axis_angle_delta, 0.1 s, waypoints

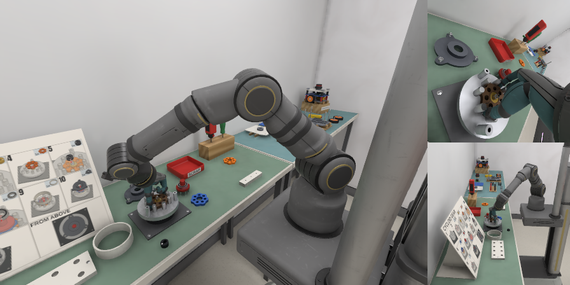R 408 277 58, 0 0 -100, 42 -91 0, 35, tips 13 6 105, 13 71 105, 6 37 58. Base. Camera -71 489 453, 67 -63 -39, -68 -73 -1

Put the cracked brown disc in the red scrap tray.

position: 0.2 -0.3 2.6; rotation: 0.07 -0.09 0.99 0.8; gripper: 2.2; thumb: 0.1 1.1 -0.1; index: 0.1 -1.1 0.0; middle: 0.0 0.0 -0.3
base: 0.0 0.0 0.0
